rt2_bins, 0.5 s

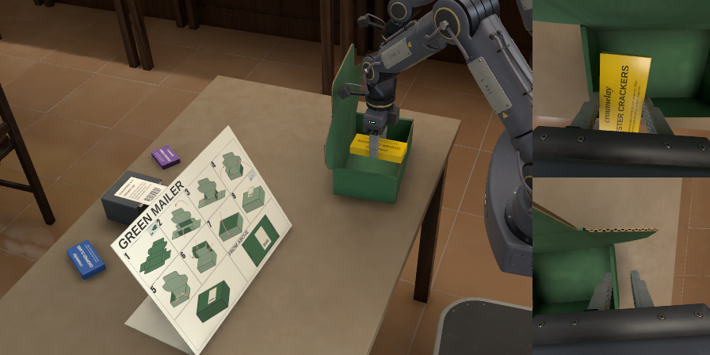R 486 -296 192, 26 -2 -97, 0 -100 2, 26. L 444 -80 136, 0 0 -100, -10 -99 0, 56. Base. Camera 229 1168 1093, 30 -71 -64, -94 -32 -8

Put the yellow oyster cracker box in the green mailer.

0 128 128 128 128 128 128 196 141 109 124 129 129 143 147 128 128 128
